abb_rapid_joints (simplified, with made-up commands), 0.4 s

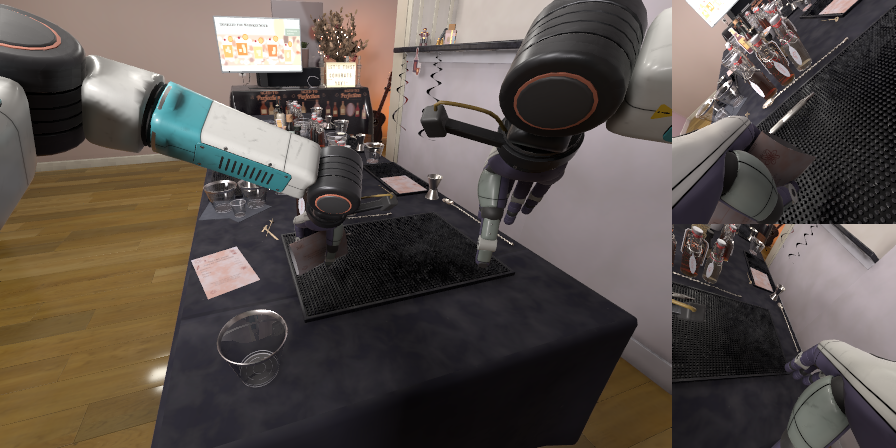R joints 119 24 -87 105 -109 89 -100, 573 14 204, 0 0 -100, 100 0 0, 93, tips 15 -10 122, 21 103 119, 4 105 123, -13 105 119, -28 101 98. L joints -47 136 47 107 69 -73 108, 608 268 64, -2 0 -100, -73 -69 1, 0, tips 16 -39 120, 21 -53 120, 4 -51 122, -13 -48 120, -28 -50 106. Torso joints 211. Camera 183 40 401, 79 39 -48, 44 -90 0
T_ROB_R: MoveAbsJ [118.7,24.1,-87.4,104.9,-109.4,89.2,-99.6], v10, fine, tool0;
T_ROB_R: g_MoveTo 93.1;
T_ROB_R: Set_thumb [14.8,-9.7,122.0];
T_ROB_R: Set_index [21.3,103.4,119.1];
T_ROB_R: Set_middle [3.9,105.1,122.9];
T_ROB_R: Set_ring [-12.6,105.4,119.5];
T_ROB_R: Set_little [-28.4,101.5,98.4];
T_ROB_L: MoveAbsJ [-46.9,136.5,46.8,107.1,68.8,-73.1,108.5], v10, fine, tool0;
T_ROB_L: g_MoveTo 0.0;
T_ROB_L: Set_thumb [15.6,-39.0,120.4];
T_ROB_L: Set_index [21.0,-52.9,120.4];
T_ROB_L: Set_middle [4.1,-51.3,122.1];
T_ROB_L: Set_ring [-13.0,-48.5,120.2];
T_ROB_L: Set_little [-28.0,-49.7,106.1];
Set_torso [210.9];

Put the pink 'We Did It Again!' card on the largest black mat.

T_ROB_R: MoveAbsJ [118.7,24.2,-87.4,104.9,-109.4,89.2,-99.6], v10, fine, tool0;
T_ROB_L: MoveAbsJ [-51.1,140.0,46.3,106.8,65.7,-71.6,114.2], v150, fine, tool0;
T_ROB_L: g_MoveTo 0.5;
T_ROB_L: Set_thumb [16.6,-45.9,117.8];
T_ROB_L: Set_index [20.7,-45.4,117.4];
T_ROB_L: Set_middle [4.3,-49.4,121.1];
T_ROB_L: Set_ring [-12.8,-48.4,119.8];
T_ROB_L: Set_little [-27.9,-49.6,106.0];
